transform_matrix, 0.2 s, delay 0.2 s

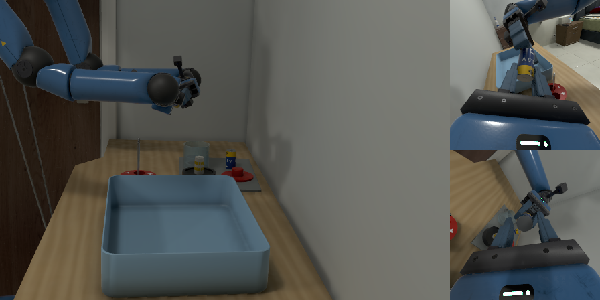R 540 92 272, -33 91 -26, 17 33 93, 50. L 540 140 252, 21 -97 -13, -91 -15 -40, 32. Base. Camera 1175 -1358 561, -30 92 -26, 95 32 5
right matrix: -0.928 0.173 -0.330 0.540 -0.261 0.330 0.907 0.092 0.266 0.928 -0.261 0.272; gripper: 0.050
left matrix: -0.365 -0.906 0.213 0.540 -0.203 -0.146 -0.968 0.140 0.909 -0.397 -0.131 0.252; gripper: 0.032
base: 0.000 0.000 0.000

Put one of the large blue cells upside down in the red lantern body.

right matrix: -0.928 0.174 -0.330 0.539 -0.261 0.330 0.907 0.092 0.266 0.928 -0.261 0.271; gripper: 0.020
left matrix: -0.363 -0.907 0.213 0.540 -0.201 -0.147 -0.969 0.140 0.910 -0.395 -0.129 0.252; gripper: 0.020
